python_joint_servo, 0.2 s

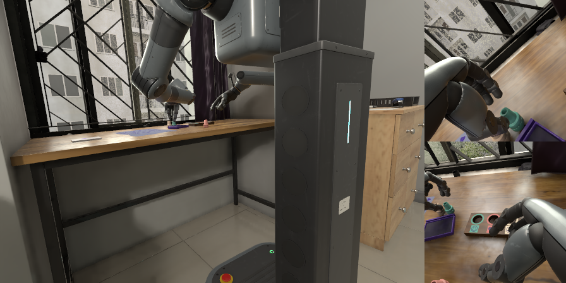R joints 18 51 -23 107 68 -53 50, 592 -169 854, -12 70 -71, 98 -2 -18, 28, tips 17 16 124, 26 77 125, 6 44 75, -13 40 66. L joints 41 21 -49 75 -3 -52 62, 727 44 816, 33 -1 -94, -94 6 -33, 29, tips 17 -24 123, 26 -70 124, 6 -70 125, -13 -40 66. Torso joints 603. Base. Camera -379 471 854, 84 -52 -16, -53 -84 -5
right.servo_j([0.317, 0.891, -0.403, 1.875, 1.187, -0.924, 0.877])
right.gripper.move(0.028)
right.move_thumb(0.017, 0.016, 0.124)
right.move_index(0.026, 0.077, 0.125)
right.move_middle(0.006, 0.044, 0.075)
right.move_ring(-0.013, 0.040, 0.066)
left.servo_j([0.717, 0.362, -0.858, 1.309, -0.053, -0.912, 1.074])
left.gripper.move(0.029)
left.move_thumb(0.017, -0.024, 0.123)
left.move_index(0.026, -0.070, 0.124)
left.move_middle(0.006, -0.070, 0.125)
left.move_ring(-0.013, -0.040, 0.066)
torso.move(0.603)
base.move(0.000, 0.000, 0.000)

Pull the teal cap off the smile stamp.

right.servo_j([0.317, 0.891, -0.403, 1.875, 1.186, -0.925, 0.877])
right.move_middle(0.006, 0.043, 0.075)
left.servo_j([0.707, 0.341, -0.868, 1.276, -0.084, -0.891, 1.096])
left.gripper.move(0.021)
left.move_thumb(0.017, -0.028, 0.123)
left.move_index(0.026, -0.067, 0.124)
left.move_middle(0.006, -0.065, 0.125)
